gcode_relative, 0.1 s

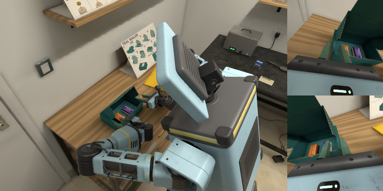R 496 -133 917, 93 1 -37, -1 -100 -5, 32. L 489 96 920, 93 -4 -38, -3 -100 3, 32. Base. Camera 1 549 1802, 40 -57 -72, -81 -58 1

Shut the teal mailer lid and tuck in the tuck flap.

T1 G91 G1 X1.1 Y-14.6 Z4.6 A2.3 B2.1 C0.7 S31.7
T2 G91 G1 X2.8 Y15.1 Z5.4 A0.7 B2.3 C-3.5 S31.7
